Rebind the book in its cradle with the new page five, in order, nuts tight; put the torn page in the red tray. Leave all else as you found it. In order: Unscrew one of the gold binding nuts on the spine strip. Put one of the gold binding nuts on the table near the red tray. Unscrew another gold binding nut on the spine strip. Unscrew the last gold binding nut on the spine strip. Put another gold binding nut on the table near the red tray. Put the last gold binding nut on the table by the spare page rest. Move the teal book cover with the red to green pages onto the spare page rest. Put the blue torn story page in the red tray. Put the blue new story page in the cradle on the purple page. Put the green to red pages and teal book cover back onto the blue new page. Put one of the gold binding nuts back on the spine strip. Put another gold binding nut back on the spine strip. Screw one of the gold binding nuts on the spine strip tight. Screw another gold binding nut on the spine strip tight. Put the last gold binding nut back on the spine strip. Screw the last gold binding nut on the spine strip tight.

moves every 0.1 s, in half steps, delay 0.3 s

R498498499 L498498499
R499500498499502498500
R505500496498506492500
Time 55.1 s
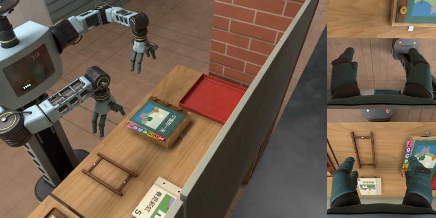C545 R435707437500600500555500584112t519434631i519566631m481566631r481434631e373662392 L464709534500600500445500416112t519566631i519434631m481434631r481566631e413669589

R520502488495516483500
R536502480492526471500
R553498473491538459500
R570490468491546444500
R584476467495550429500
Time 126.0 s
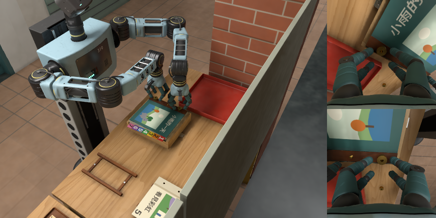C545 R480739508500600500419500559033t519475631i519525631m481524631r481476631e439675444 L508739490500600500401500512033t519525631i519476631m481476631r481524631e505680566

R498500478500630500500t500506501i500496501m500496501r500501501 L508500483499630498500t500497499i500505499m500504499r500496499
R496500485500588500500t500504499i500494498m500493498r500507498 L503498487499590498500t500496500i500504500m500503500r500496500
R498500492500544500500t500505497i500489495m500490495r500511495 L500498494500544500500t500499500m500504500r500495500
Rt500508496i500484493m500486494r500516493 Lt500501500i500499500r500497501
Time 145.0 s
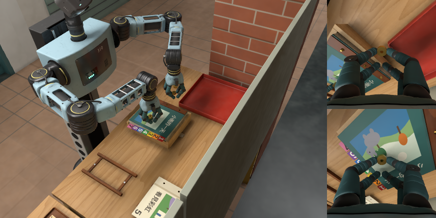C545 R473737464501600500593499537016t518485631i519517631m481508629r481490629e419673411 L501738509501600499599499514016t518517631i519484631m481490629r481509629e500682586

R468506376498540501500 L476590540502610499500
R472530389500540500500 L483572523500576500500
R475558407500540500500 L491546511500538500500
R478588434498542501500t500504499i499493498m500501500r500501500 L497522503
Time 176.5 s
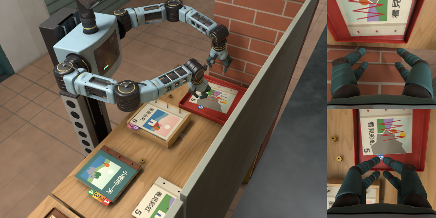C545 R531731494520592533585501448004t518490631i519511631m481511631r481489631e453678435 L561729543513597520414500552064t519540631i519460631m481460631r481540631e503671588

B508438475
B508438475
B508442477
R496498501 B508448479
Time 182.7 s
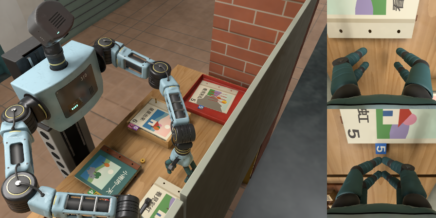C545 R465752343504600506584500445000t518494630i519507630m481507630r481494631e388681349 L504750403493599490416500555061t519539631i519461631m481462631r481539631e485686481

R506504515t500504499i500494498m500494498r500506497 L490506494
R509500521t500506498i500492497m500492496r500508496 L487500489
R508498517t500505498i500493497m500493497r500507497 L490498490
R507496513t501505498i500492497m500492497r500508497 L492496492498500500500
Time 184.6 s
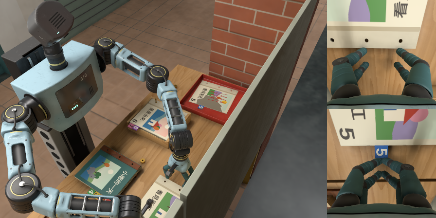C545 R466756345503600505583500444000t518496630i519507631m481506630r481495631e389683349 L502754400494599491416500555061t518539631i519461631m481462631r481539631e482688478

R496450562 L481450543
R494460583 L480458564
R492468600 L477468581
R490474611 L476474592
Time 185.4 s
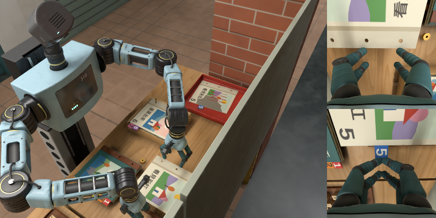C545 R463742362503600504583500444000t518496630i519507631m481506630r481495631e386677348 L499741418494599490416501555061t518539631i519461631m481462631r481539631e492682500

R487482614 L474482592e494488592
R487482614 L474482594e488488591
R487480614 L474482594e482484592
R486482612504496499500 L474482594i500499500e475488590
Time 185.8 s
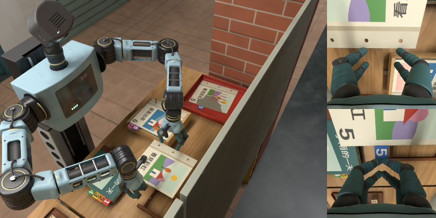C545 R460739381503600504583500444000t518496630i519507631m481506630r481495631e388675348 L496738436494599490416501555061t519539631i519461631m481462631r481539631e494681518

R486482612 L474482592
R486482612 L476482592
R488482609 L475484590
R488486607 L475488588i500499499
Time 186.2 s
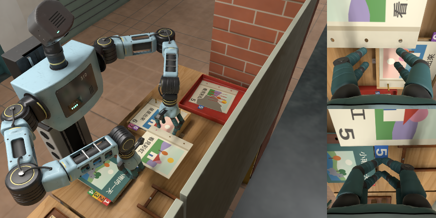C545 R457736399503600504583500445000t518496630i519507631m481506630r481495631e395674351 L493735455494599490416501554061t519539631i519461632m481462631r481539631e491678537

R488490601 L476492583
R489496597 L477498579500498502500
R490500591 L478504573
R489506587 L478508566
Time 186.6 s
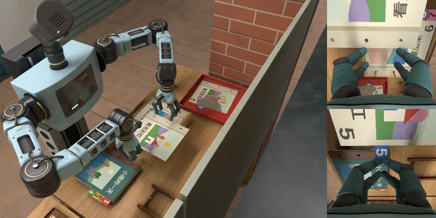C545 R454734419503600505584500445000t518496630i519507631m481506630r481495631e406673358 L490732475494599490416501554061t519539631i519461631m481462631r481539631e479676558

R490510582 L479510562t503499501
R491512578 L480512558498500500500
R492510572 L481512553
R494510563 L482512545
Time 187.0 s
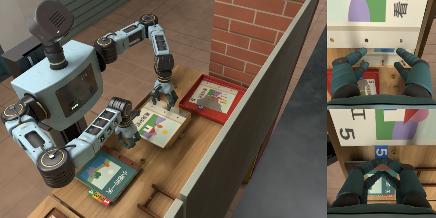C545 R452734432503600505584500445000t518496630i519507631m481506630r481495631e413673364 L488733488494599490416500554061t518539631i519461631m481462631r481539631e470676567

R495506548 L484508530
R498504535 L485506516t503498499
L488502503i500498501
hold
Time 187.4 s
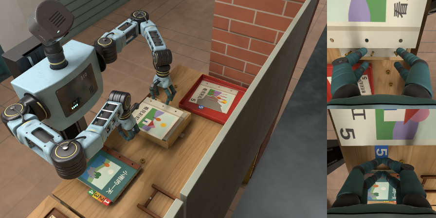C545 R450737444503600505584500445000t518496630i519507631m481506630r481495631e420674371 L486735500494599490416501554061t519539632i519462631m481462631r481539631e459675575

Li500498501
R502498510
Li500498500
hold
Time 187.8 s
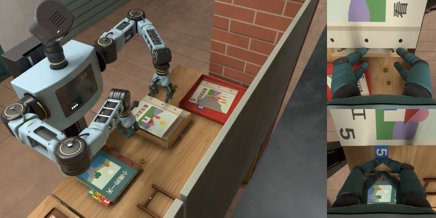C545 R450737447503600505584500445000t518496630i519507631m481506630r481495631e421675373 L485736503494599490416500555061t519539631i519461631m481462631r481539631e456675577

hold
R515496519 L502498502
R525496529 L512498509
R530498534 L518500514
R527498531 L517500512
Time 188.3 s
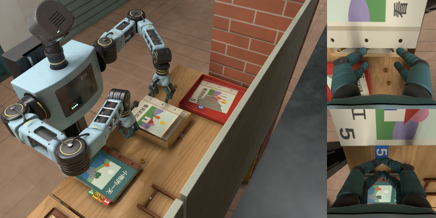C545 R450738448503600505584500445000t518496630i519507631m481506630r481495631e421675373 L486736503494599490416500555061t519539631i519461631m481462631r481539631e456675577

R522498526 L510500506
R515496519 L504498499t502499500
R509500514 L497502495
R505504511 L494504491i500498500
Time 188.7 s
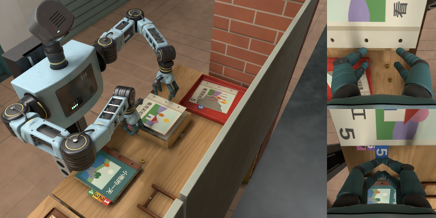C545 R454738452503600505584501445000t518496630i519507631m481506630r481495631e424675378 L490736507494599490416500555061t519539631i519461631m481462631r481539631e454674577

R502508510 L491510490i500498499
R502512510 L491512490
R502512510 L491512490
R504510507 L491510490
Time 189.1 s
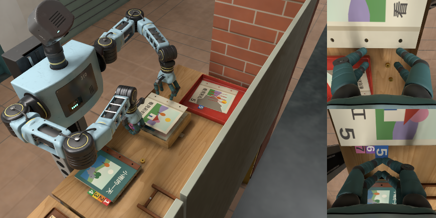C545 R456738452503600505584500445000t518496630i519507631m481506630r481495631e425676379 L491737508494599490416500554061t519539631i519461631m481462631r481539631e454674577

R502506508 L490508490
R502504508 L490506490
L490504490
hold
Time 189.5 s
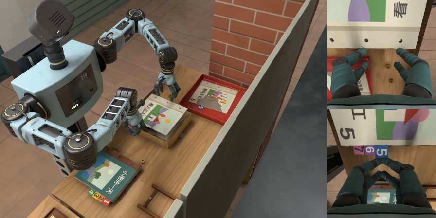C545 R456741453503600505584500445000t518496630i519507631m481506630r481495631e425677379 L491739508494599490416500554062t518539631i519461630m481462631r481539631e454674577

hold
Li500498501
hold
hold
R502504510 L491506490
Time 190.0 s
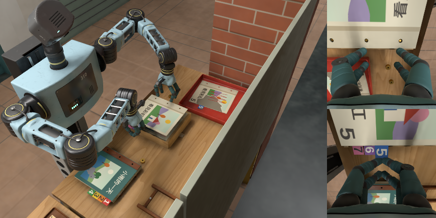C545 R456742452503600505584500445000t518496630i519507631m481506630r481495631e425677379 L491740508494599490416500554062t518539631i519461630m481462631r481539631e454674577

R502512510 L491512490
R504516509 L491518490
R504518507 L491518490
R502518508 L490518490
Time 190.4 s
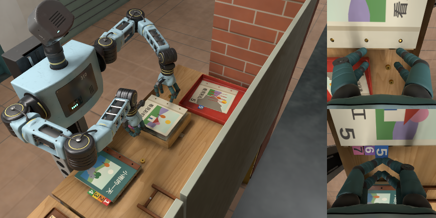C545 R456742453503600505584500445000t518496630i519507631m481506630r481495631e425677379 L491741508494599490416500554061t518539631i519461631m481462631r481539631e454674577

R502516510 L490518490
R502510510
hold
hold
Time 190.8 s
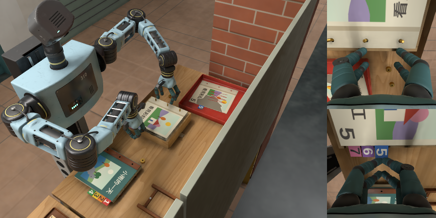C545 R456746452503600505584500445000t518496630i519507631m481506630r481495631e425679380 L491744508494599490416500554061t518539631i519461631m481462631r481539631e455674577

hold
R498498500i500483492 L495500497t503500500i500496500m500498501r500502500
R492498494t501506497i500488495m500489495r500511495 L501500504t503501500
R492498492t501499499i500496498m500498498r500502498 L502498508i500495500
R492496492t500494500i500502500m500504500r500496500 L502496508i500499500m500499500
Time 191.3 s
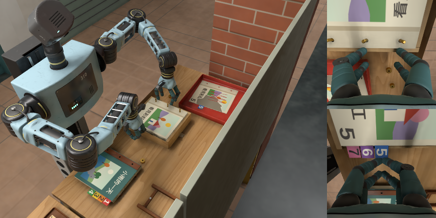C545 R456747453503600505584500445000t518496630i519507631m481506630r481495631e425680380 L491745508494599490416500554061t518539631i519461631m481462631r481539631e455674577

R494488493i500503500r500495500 L501488506t499501500i500501500
R497476497t500496501m500503501 L498478502t498501500
R498464498t500498501 L498464500t498501500i500502500
R498452498 L498452498e497504503
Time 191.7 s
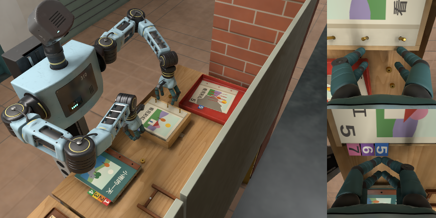C545 R455747451503600506584500446000t519493630i519507631m481507630r481493631e424680378 L492745509493599489416500554066t521540631i519457631m481460632r481540631e454674577

R496430499 L498436498t499500500e495508503
R498416498 L498428498
R498436498 L496446501
R498468500
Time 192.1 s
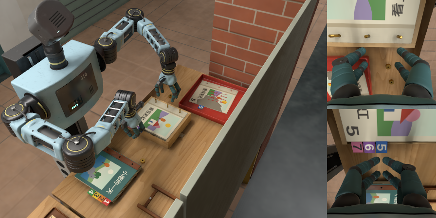C545 R455741451503600506584500446004t518489631i519510631m481510631r481490631e424677377 L492740510493599489416500554065t519540631i519459631m481459631r481540631e453674578

hold
hold
hold
hold
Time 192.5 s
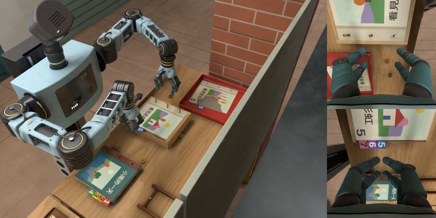C545 R455730451504600506584500446004t518489631i519510631m481510631r481490631e424672377 L492730510494599489416500554065t519540631i519459631m481459631r481540631e452675578

hold
R495500497 L497498497
R495500495 L497498495
hold
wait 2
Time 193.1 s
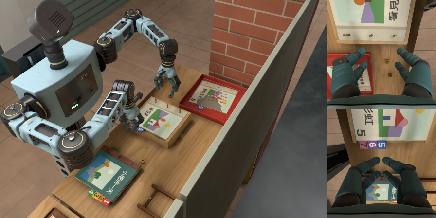C545 R455730451503600506584500446004t518489631i519510631m481510631r481490631e424672377 L492730509493599489416500554065t519540631i519459631m481459631r481540631e452675578

B500501500
B498507500
B495517500
B492529501
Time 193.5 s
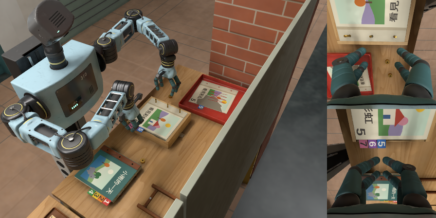C545 R454730451503600506584500446004t518489631i519510631m481510631r481490631e423672377 L492730509493599489416500554065t519540631i519459631m481459631r481540631e453675578

B490540501
B488547501
B487551501
B487551502
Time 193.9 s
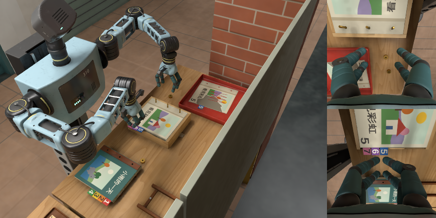C545 R456730459504600506584500446004t518489631i519510631m481510631r481490631e425672384 L494730517494599490416500554065t519540631i519459631m481459631r481540631e454675585

B488548501
B490541501
B492532501
B494521501
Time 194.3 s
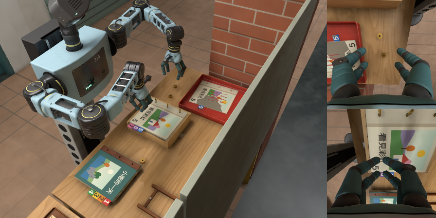C545 R464730483503600506584500446004t518489631i519510631m481510631r481490631e432672405 L501730541493599489415500553065t519540631i519459631m481459631r481540631e460675607

B497509500
hold
hold
hold
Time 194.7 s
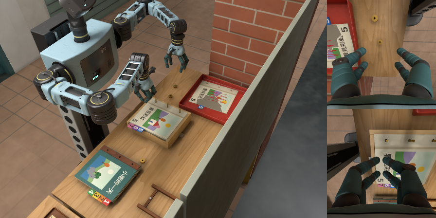C545 R467730495503600506584500446004t518489631i519510631m481510631r481490631e436672420 L504730554493599489415500553065t519540631i519459631m481459631r481540631e465675622

hold
hold
hold
hold
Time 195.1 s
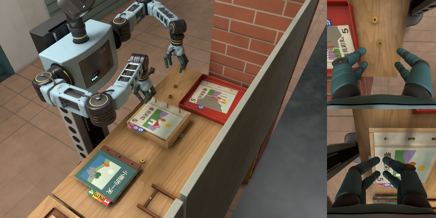C545 R467730494503600506584501446004t518489631i519510631m481510631r481490631e436672420 L504730552493599489415500553065t519540631i519459631m481459631r481540631e465675622

hold
hold
hold
R475500462t500505500i500496500m500495500r500504500 L475498462t500505500i500495500m500495500r500505500
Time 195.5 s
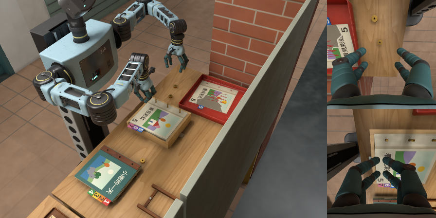C545 R467730494503600506584500446004t518489631i519510631m481510631r481490631e436672420 L504730553493599489415500553065t519540631i519459631m481459631r481540631e464675622

R453500424t500506500 L456498422t500513500i500487500m500488500r500513500
R438498397i500495500m500495500r500504500 L449498388
R435498389t500502499i500499499m500498499r500501499 L455498379
R435500391500500500500t500505497i500493497m500492497r500507497 L455498379500500500500
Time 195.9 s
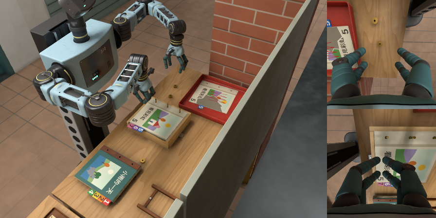C545 R465730491503600506584500446001t518492631i519509631m481508631r481491631e435672419 L502730550493599489415500553070t519543631i519457631m481457631r481543631e465675621

R436500395t500505498i500494498m500494498r500506498 L449498382
R440500396i500494498m500494498 L436500385e596502395
R446500393 L424500388e584502387
R457500389 L416498396e573500384
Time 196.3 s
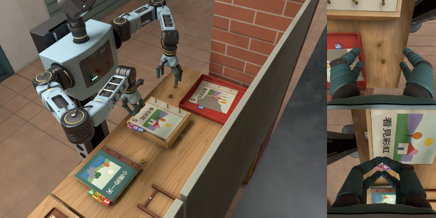C545 R454730471504600507584500446000t518495631i519507631m481506631r481493631e419672402 L494730528494599490415500553090t519553631i519447631m481448631r481553631e482676611

R466500383500500500500 L411498405500502500500
R467500378 L414498406
R458500376t500503499i500495498r500505498 L422498405
R446498377m500495498 L427498399
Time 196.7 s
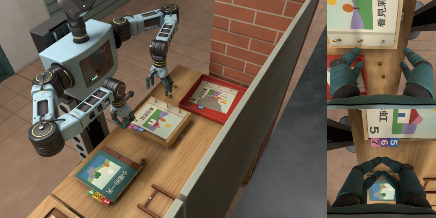C545 R445730452505600507584500446000t518495631i519507631m481506631r481493631e397673390 L481730508494599491415500553090t519553631i519447631m481448631r481553631e498676591

R433498380 L430498397
R422500388500502500500t500503498 L432498394e495498358
R414500396 L434498394e485492366
R408498410r500504498 L436500393e471492369
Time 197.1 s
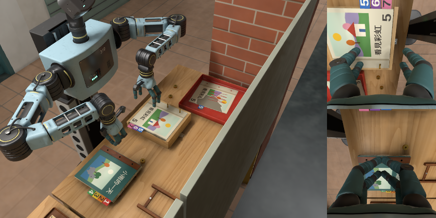C545 R436730427505600508585500447000t518495631i519507631m481506631r481493631e364675389 L465730488494599491416500554090t519553631i519447631m481448631r481553631e506677559

R406498418 L436500393e460498376
R413498419 L436498395
R424504414i500496498m500496498e434506553 L436502397498500500500
R439520417e456510540 L442520406
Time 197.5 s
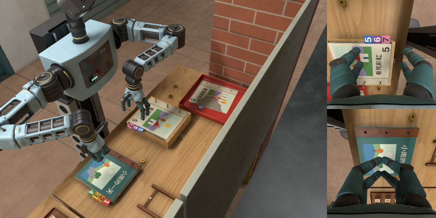C545 R422730411506599508584500446000t518494631i519507631m481506631r481493631e346676396 L455730470494599492416500554090t519553631i519447631m481447631r481553631e504676540

R451540427 L454538420
R466554446500500500500t500502499 L467552442498500498500
R476558464 L477558462
R483554479 L487556478
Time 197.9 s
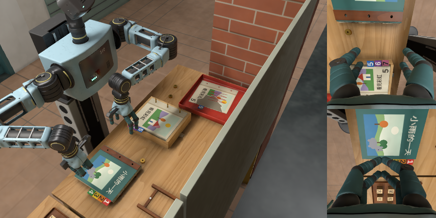C545 R408733394506599508584500446000t518495631i519507631m481506631r481493631e331677407 L443733450494600492416499554090t519553631i519447631m481447631r481553631e492677516

R489546486 L493548487
R492534492 L494536493
R495524495 L497526495
R498512498 L498516498
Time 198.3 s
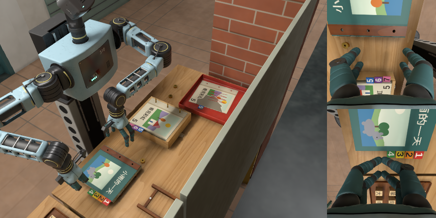C545 R404744388506599509584500446000t518494631i519507631m481506631r481493631e330676408 L440743444495600492416500554090t519553631i519447631m481447631r481553631e487682511

L498506500
Rr500503498
hold
hold
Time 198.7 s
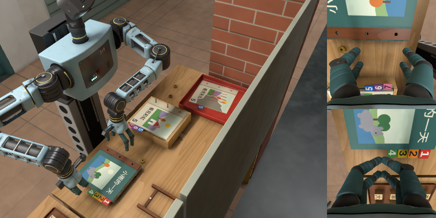C545 R404747387506599509584500446000t518494631i519507631m481506631r481493631e330676407 L439747443495600492416500554090t519553631i519447631m481447631r481553631e486684510

Ri500497498m500497498
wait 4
R501498506t500502499 L501500506
hold
hold
L501498504
hold
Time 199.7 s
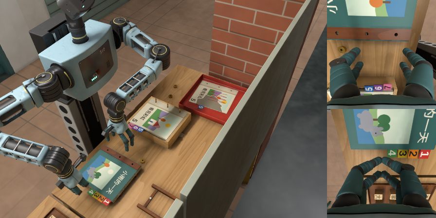C545 R404747387506599508584500446000t518494631i519507630m481506631r481493630e330676407 L439747443495599491416500554090t519553631i519447631m481447631r481553631e486684510

hold
R499518506 L496518501
R501538512 L494538499500502500500
R501552514 L492552500
R499552515500502502500 L494552499500502500500
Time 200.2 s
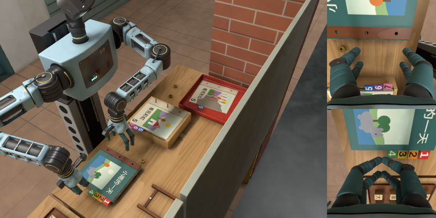C545 R404747388506599508584500446000t518494631i519507630m481506631r481493630e330676407 L439747444495599491416500554090t519553631i519447631m481447631r481553631e486683510

R500536510 L494538499
R500520510 L496520499
R505506511 L495506495
R507500515t500504499i500494498m500494498r500506498 L492502492
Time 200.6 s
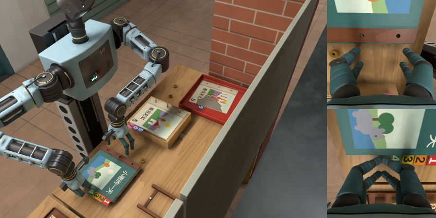C545 R404756390505599509584501445000t518494631i519507630m481506631r481493630e333676405 L438756443495600492416500555090t519553631i519447631m481447631r481553631e484688509

R510500516t500507497i500489495m500489495r500511495 L490500490
R510500518i500490496m500490495r500510496 L489498488
Rt501508496i500488495m500488494r500511495 L489498488
R508498517t501509496i500487494m500487493r500513494 L490496490
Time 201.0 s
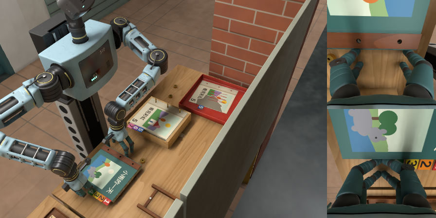C545 R405758391505600508583501445000t518495631i519507630m481506631r481493630e333676404 L437758442495600492416500555091t518553631i519447631m481447631r481553631e483689508

R508490517t501510495i500485493m500485492r500515493 L490490490
R508484517i500484493 L490482492
R508484517t501511495m500484492r500516492 L490482492t503499500i500500499
hold
